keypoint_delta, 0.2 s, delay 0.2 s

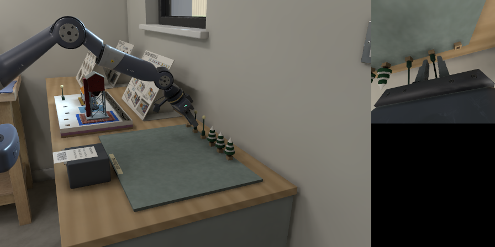R 35 400 1159, 51 83 22, -41 0 91, 24. Base. Camera 452, 0 33 94, 100 -1 0

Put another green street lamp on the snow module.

R506510503501500500501500500
